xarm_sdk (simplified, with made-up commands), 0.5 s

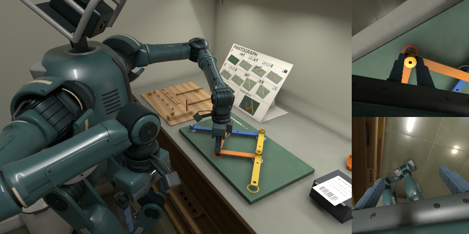R 310 -312 230, -1 0 -100, -38 -92 0, 110. L 433 139 62, -1 0 -100, 1 100 0, 24. Base. Camera 466 -663 676, -20 83 -52, 97 22 -3
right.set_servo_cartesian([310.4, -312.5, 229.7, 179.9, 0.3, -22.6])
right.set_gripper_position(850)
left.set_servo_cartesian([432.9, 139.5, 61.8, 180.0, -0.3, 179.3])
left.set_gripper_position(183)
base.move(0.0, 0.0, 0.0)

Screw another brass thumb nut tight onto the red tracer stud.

right.set_servo_cartesian([311.0, -312.5, 230.8, 179.9, 0.3, -22.6])
left.set_servo_cartesian([432.9, 139.5, 61.8, 179.9, 0.1, 128.3])
left.set_gripper_position(0)
base.move(0.0, -0.1, 0.0)
